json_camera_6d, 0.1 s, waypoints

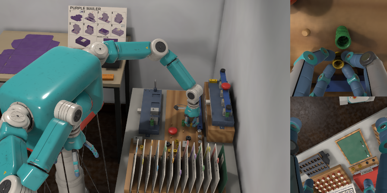R -245 218 1309, -1 78 62, 98 -12 16, 126, tips 0 -73 123, 72 0 123, 0 72 123, -72 0 123. L 251 147 2015, -1 78 62, -65 -47 59, 17, tips 0 15 123, 16 0 123, 0 -16 123, -16 0 123. Base. Camera 1388, 1 -78 -62
{"right": {"position": [-0.245, 0.218, 1.309], "rotation": [-0.197, -0.613, 0.766, 0.980, -0.119, 0.157], "gripper": 0.126, "thumb": [0.000, -0.073, 0.123], "index": [0.072, 0.000, 0.123], "middle": [0.000, 0.072, 0.123], "ring": [-0.072, 0.000, 0.123]}, "left": {"position": [0.251, 0.147, 2.015], "rotation": [-0.756, 0.402, -0.516, -0.654, -0.472, 0.591], "gripper": 0.017, "thumb": [0.000, 0.015, 0.123], "index": [0.016, 0.000, 0.123], "middle": [0.000, -0.016, 0.123], "ring": [-0.016, 0.000, 0.123]}, "base": [0.000, 0.000, 0.000]}

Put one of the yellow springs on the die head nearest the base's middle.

{"right": {"position": [-0.245, 0.218, 1.309], "rotation": [-0.205, -0.610, 0.766, 0.979, -0.124, 0.163], "gripper": 0.126, "thumb": [0.000, -0.073, 0.123], "index": [0.072, 0.000, 0.123], "middle": [0.000, 0.072, 0.123], "ring": [-0.072, 0.000, 0.123]}, "left": {"position": [0.251, 0.148, 2.016], "rotation": [-0.762, 0.402, -0.508, -0.647, -0.469, 0.601], "gripper": 0.000, "thumb": [0.000, 0.010, 0.123], "index": [0.009, 0.000, 0.123], "middle": [0.000, -0.012, 0.123], "ring": [-0.010, 0.000, 0.123]}, "base": [0.001, 0.000, 0.000]}
